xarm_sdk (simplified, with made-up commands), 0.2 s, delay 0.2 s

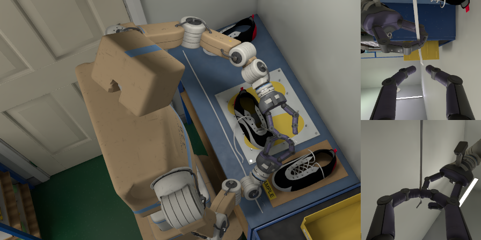R 437 -123 243, 74 34 58, -66 55 51, 0, tips 0 -8 131, 0 4 131. L 434 -132 292, 9 -95 -30, 100 9 0, 20, tips 0 19 146, 0 -18 147. Base. Camera 51 -580 1660, 5 43 -90, 92 -37 -12
right.set_servo_cartesian([436.6, -122.6, 242.8, 41.1, 39.2, 78.8])
right.set_gripper_position(0)
right.move_thumb(0.0, -7.9, 130.6)
right.move_index(0.0, 3.6, 131.3)
left.set_servo_cartesian([434.3, -131.8, 291.8, -179.6, 72.5, 95.7])
left.set_gripper_position(135)
left.move_thumb(0.0, 18.6, 145.9)
left.move_index(0.0, -18.0, 146.5)
base.move(0.0, 0.0, 0.0)

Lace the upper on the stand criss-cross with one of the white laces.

right.set_servo_cartesian([428.6, -106.0, 216.9, 64.2, 16.3, 106.3])
right.move_thumb(0.0, -2.0, 126.5)
right.move_index(0.0, -5.9, 125.5)
left.set_servo_cartesian([447.1, -53.9, 258.4, -155.2, 60.6, 123.6])
left.set_gripper_position(133)
left.move_thumb(0.0, 18.5, 146.0)
left.move_index(0.0, -17.8, 146.4)
base.move(0.1, 0.0, 0.0)
